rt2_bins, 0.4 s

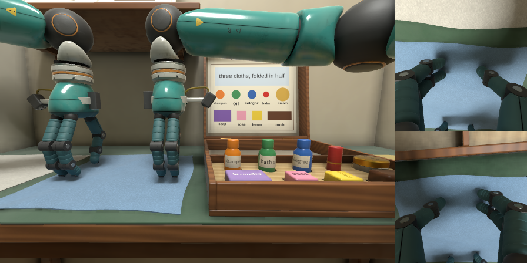R 481 49 23, 1 -1 -100, -100 3 -1, 50, tips 0 -34 146, 12 33 147, -12 33 147. L 488 224 22, 1 -1 -100, 100 -4 1, 50, tips 0 34 146, 12 -33 147, -12 -33 147. Base. Head 0 7. Camera 181 0 118, 99 0 -12, 0 -100 0

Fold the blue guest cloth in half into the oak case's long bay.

0 128 127 124 128 128 128 154 128 128 128 128 128 128 128 128 128 128 128 123 128 128 128 155 128 128 128 128 128 128 128 128 128 128 128 128 128 128
